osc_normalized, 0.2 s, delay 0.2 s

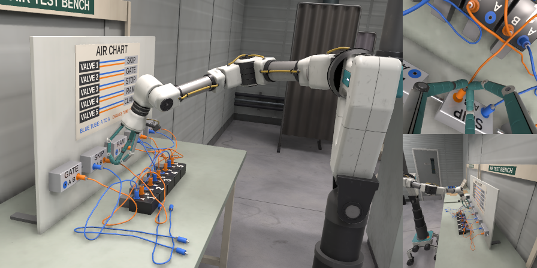R 737 -223 142, 39 0 -92, -3 100 -1, 1, tips 0 -10 199, 1 1 199, -7 4 198. Base. Camera 183 948 607, 21 -94 -26, -97 -23 7

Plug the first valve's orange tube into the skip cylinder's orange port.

[0.034, -0.003, 0.015, 0.000, 0.000, 0.000, 1.00, 0.000, -0.018, 0.006, 0.025, 0.013, 0.012, -0.018, 0.019, 0.012, 0.000, 0.000, 0.000]
